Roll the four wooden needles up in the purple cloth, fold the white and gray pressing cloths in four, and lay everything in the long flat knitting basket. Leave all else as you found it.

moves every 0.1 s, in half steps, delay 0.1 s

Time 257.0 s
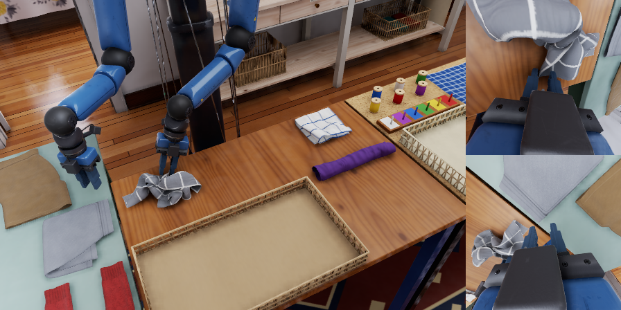C544 R379697430503600493403504523029e397643508 L428714455468591472409462483023e494643530

L502506496
hold
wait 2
L497504497500500500495
L494504498500500500489
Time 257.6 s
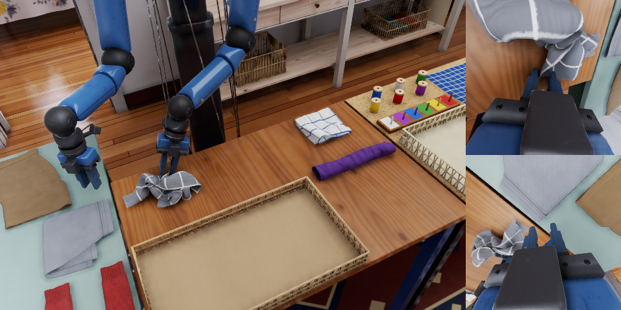C544 R379697430503600493403504523029e397643508 L428714455468591472409462482023e494643530

hold
L497506497500500500492
L498506495
L498504495500500500497
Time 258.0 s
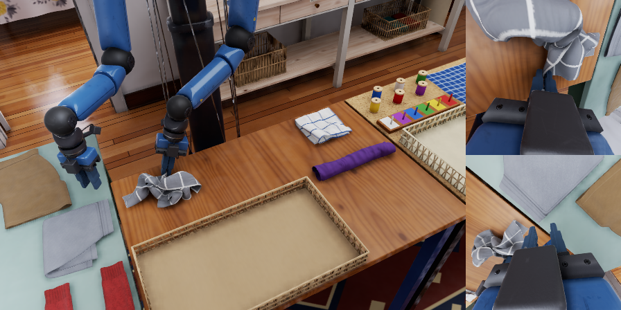C544 R379697430503600493403504523029e397643508 L427714455468591472409463482007e494643529

L497504497
L499504497500500500506
hold
hold
L499504497
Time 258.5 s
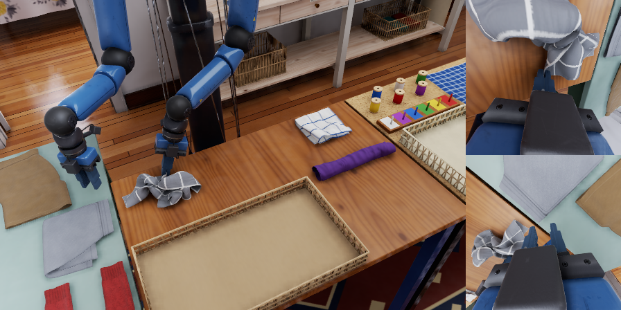C544 R379697430503600493403504523029e397643508 L427714455468591472409463482002e494643529

hold
L499506497500500500495
hold
L499504497
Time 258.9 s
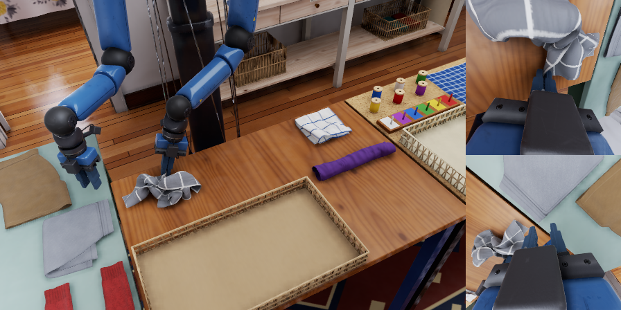C544 R379697430503600493403504523029e397643508 L427715455468591472409463482006e493643529

hold
hold
hold
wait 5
L504490500498508499500
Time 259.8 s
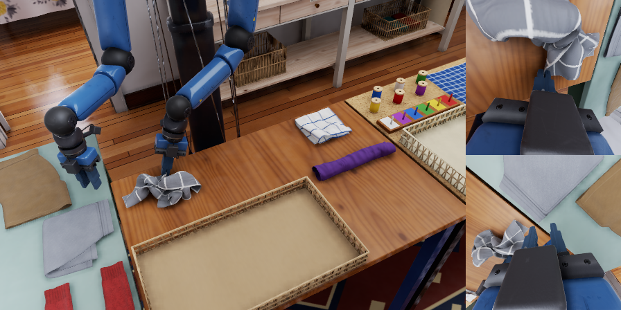C544 R379697430503600493403504523029e397643508 L427714455468591472409463482002e493643529

R503504499500502500500 L508474501495516496500
R504504500500504500500 L512470503494518493500
R504504500 L514474504494518493500
R507504499501504498500 L514476504493518495500
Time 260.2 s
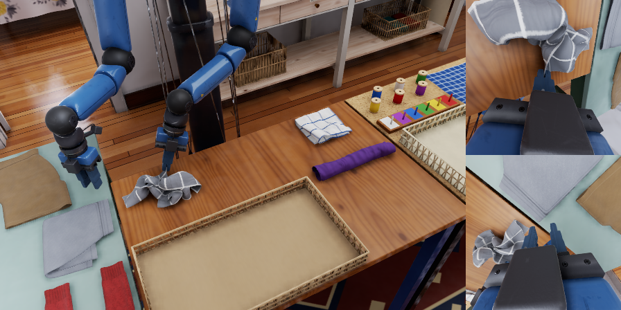C544 R380697430502600493403504524029e397643509 L429708456468591472406466496002e496644532

R509504499 L516478502493518495500
R511506500502504501500 L518482503493518495500
R513506501504506502500 L522484505494520493500
R519508501504508502500 L526486504494520493500
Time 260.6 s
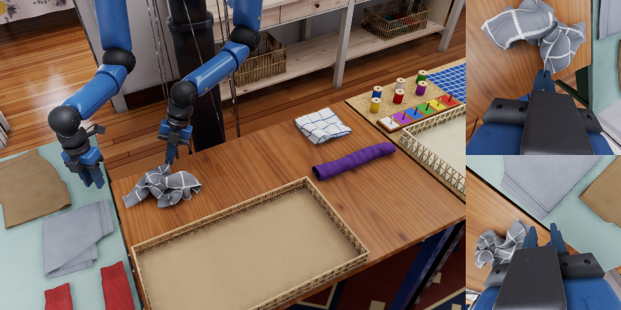C544 R382697431502600494404504528029e398643509 L433702457468590472405470511002e499644535

R523510501502508501500 L528486505494520493500
R529512503502506501500 L532488507492520492500
R533512505502506501500 L536488508492520494500
R534512506503506499500 L540492508493520495500
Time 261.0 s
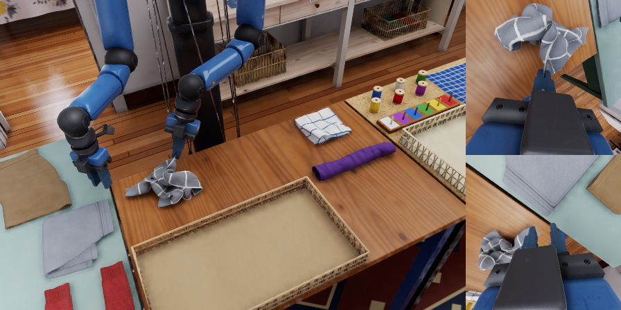C544 R389699432501600496406503533029e399644511 L440699459468590472407475527002e503645540

R535512504503506499500 L536494506494520493500
R522510500502504501500 L523498503495512496500
hold
hold
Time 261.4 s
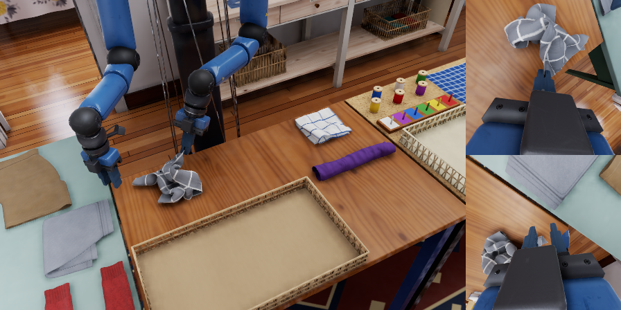C544 R393700433501600497407502536029e400644511 L446697461467590472409479537002e505646543

hold
R501504498
R504504502500502500500
R517506522498510495500
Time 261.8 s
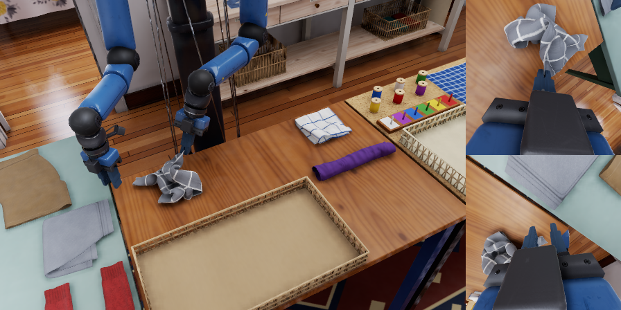C544 R393700434501600497407502537029e400644512 L445697461468590472409479536002e505646543

R530508543495520491497
R533510551494524489500
R530512547494524489500
R527514539496524490500
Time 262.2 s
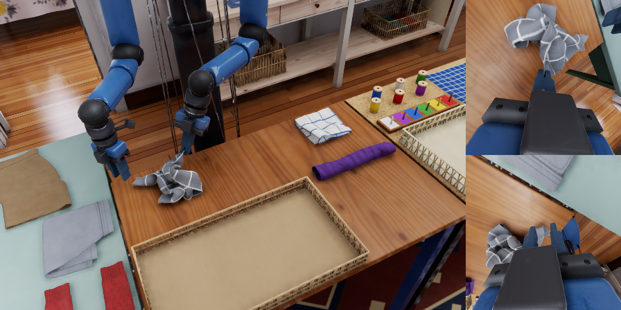C544 R401701445508599491416512553026e402646525 L445697461468590472409479536002e505646543

R524516530496524490500
R520518519495524487500
R514520512496524490500
R511522505497516492500
